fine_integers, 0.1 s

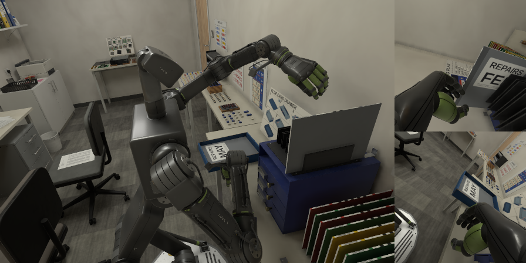R 261 37 113, 0 1 -100, 4 100 1, 32, tips 15 23 124, 21 70 126, 4 71 125, -13 71 122, -27 73 109. L 534 -82 521, 57 -21 -80, 2 97 -24, 22, tips 15 -28 124, 21 -65 125, 4 -66 125, -13 -66 121, -28 -68 109. Base. Camera 59 -716 834, 11 86 -50, 98 -19 -10
26107,3668,11333,-578,-31388,-147,3229,1495,2323,12441,2069,7038,12553,404,7066,12512,-1262,7134,12165,-2743,7322,10906,53407,-8178,52089,-736,25222,-3182,2208,1519,-2824,12391,2129,-6488,12538,420,-6576,12526,-1261,-6619,12132,-2776,-6811,10907,0,0,0

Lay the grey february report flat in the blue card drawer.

26103,3628,11283,-581,-31381,-143,3210,1493,2327,12443,2069,7036,12555,399,7095,12517,-1265,7132,12168,-2731,7312,10904,55044,-12545,52577,-863,25098,-3624,1400,1519,-3225,12341,2129,-6238,12487,420,-6426,12476,-1261,-6423,12132,-2775,-6615,10907,-1,0,2
